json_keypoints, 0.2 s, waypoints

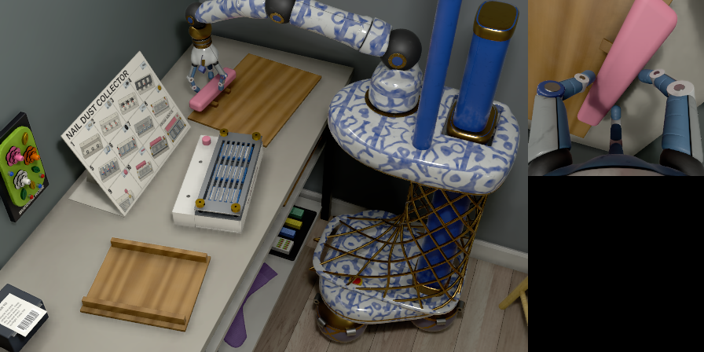R 661 -26 59, -9 1 -100, 99 -14 -9, 71, tips 0 -42 147, 39 22 147, -38 22 147. Base. Camera -219 1583 1462, 28 -65 -71, -92 -39 -1
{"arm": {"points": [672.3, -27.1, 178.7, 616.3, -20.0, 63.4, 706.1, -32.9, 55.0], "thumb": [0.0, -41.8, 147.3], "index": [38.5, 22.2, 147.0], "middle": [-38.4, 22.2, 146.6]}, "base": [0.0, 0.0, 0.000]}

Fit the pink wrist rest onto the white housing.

{"arm": {"points": [672.4, -27.0, 178.8, 624.7, -21.0, 62.8, 697.8, -31.6, 55.9], "thumb": [0.0, -31.8, 147.3], "index": [34.5, 20.2, 146.0], "middle": [-36.2, 20.8, 146.5]}, "base": [0.1, 0.0, 0.000]}
